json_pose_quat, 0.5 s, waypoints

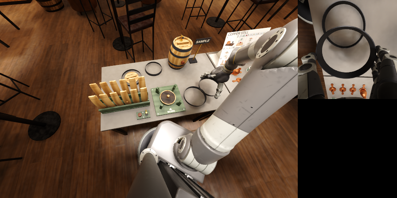R 593 -41 140, 1 -1 -100, 78 62 1, 152, tips 0 -103 170, 30 89 178, 0 94 175, -30 90 178. Base. Camera -7 185 797, 37 20 -91, 47 -88 0
{"arm": {"position": [0.593, -0.041, 0.140], "rotation": [0.007, 0.435, 0.900, 0.000], "gripper": 0.152, "thumb": [0.000, -0.103, 0.170], "index": [0.030, 0.089, 0.178], "middle": [0.000, 0.094, 0.175], "ring": [-0.030, 0.090, 0.178]}, "base": [0.000, 0.000, 0.000]}

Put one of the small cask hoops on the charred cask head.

{"arm": {"position": [0.506, 0.072, 0.162], "rotation": [0.002, 0.435, 0.900, -0.002], "thumb": [0.000, -0.081, 0.179], "index": [0.030, 0.077, 0.182], "middle": [0.000, 0.084, 0.179], "ring": [-0.030, 0.077, 0.182]}}
